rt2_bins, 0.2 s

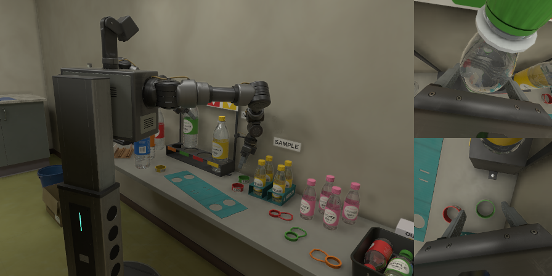R 493 -486 101, 0 25 -97, 100 -2 0, 80. L 653 -97 299, 60 -43 -68, -58 -81 0, 92. Base. Camera -902 -776 629, 91 33 -27, 35 -94 4

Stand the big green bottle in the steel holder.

0 128 121 109 116 128 142 70 131 128 123 128 128 127 72 128 128 128
